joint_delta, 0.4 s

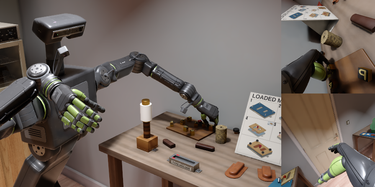R joints 106 76 -59 142 -121 98 -49, 417 -284 442, 77 35 -53, 49 -86 15, 96, tips 15 -12 123, 21 106 124, 4 106 125, -13 107 122, -28 104 102. L joints 24 91 -50 89 57 -29 14, 422 625 35, 0 39 -92, -100 3 2, 6, tips 15 -32 124, 16 -61 125, 6 -44 67, -10 -40 59, -21 -39 53. Torso joints 447. Base. Camera 964 -1012 810, -47 82 -33, 87 49 -4

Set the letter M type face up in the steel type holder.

Rt500500500 L527542534561508414543494t502481494i503518493m500500497r500499498l500499499 B500500500
